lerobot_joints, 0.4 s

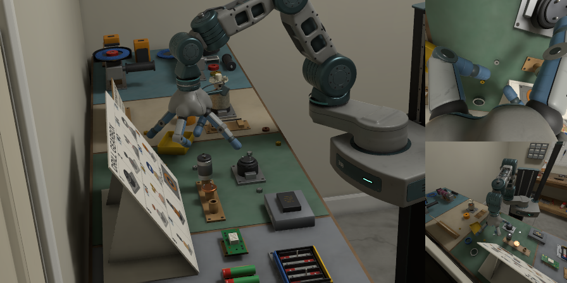R joints 72 -65 21 97 0 62 -45, 508 -205 70, 0 0 -100, 78 62 1, 40, tips 0 -27 128, 124 0 138, 0 33 131, -124 0 138. Torso joints 592. Base. Camera 1201 1320 838, -40 -82 -41, -88 46 -6
{"j1.pos": 72.0, "j2.pos": -65.1, "j3.pos": 21.1, "j4.pos": 96.6, "j5.pos": -0.4, "j6.pos": 62.0, "j7.pos": -45.0, "grip.pos": 25, "thumb_x.pos": 0.0, "thumb_y.pos": -26.5, "thumb_z.pos": 127.5, "index_x.pos": 123.9, "index_y.pos": 0.0, "index_z.pos": 138.0, "middle_x.pos": 0.0, "middle_y.pos": 32.6, "middle_z.pos": 131.4, "ring_x.pos": -123.8, "ring_y.pos": 0.0, "ring_z.pos": 138.4, "t1.pos": 591.7, "forward.pos": 0.0, "left.pos": 0.0, "turn_left.pos": 0.0}

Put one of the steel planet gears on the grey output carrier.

{"j1.pos": 72.0, "j2.pos": -65.1, "j3.pos": 21.1, "j4.pos": 96.6, "j5.pos": -0.4, "j6.pos": 62.0, "j7.pos": -45.0, "grip.pos": 13, "thumb_x.pos": 0.0, "thumb_y.pos": -18.3, "thumb_z.pos": 127.2, "index_x.pos": 122.9, "index_y.pos": 0.0, "index_z.pos": 139.0, "middle_x.pos": 0.0, "middle_y.pos": 23.0, "middle_z.pos": 125.7, "ring_x.pos": -123.3, "ring_y.pos": 0.0, "ring_z.pos": 138.7, "t1.pos": 591.7, "forward.pos": 0.0, "left.pos": 0.0, "turn_left.pos": 0.0}
